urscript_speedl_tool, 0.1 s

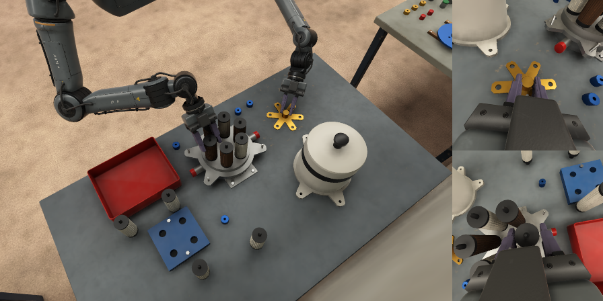R -59 838 485, 33 80 -51, -84 0 -54, 50. L 234 964 703, -26 58 -78, -95 0 31, 25. Base. Camera 994, -1 88 48, 100 1 0

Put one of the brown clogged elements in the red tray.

speedl(in_tool([0.000, 0.000, 0.000, 0.00, 0.00, 0.00]), a=5) # right
rq_move(227) # right
speedl(in_tool([0.000, 0.000, 0.000, 0.00, 0.00, 0.00]), a=5) # left
rq_move(255) # left
set_base([0.000, 0.000, 0.00])
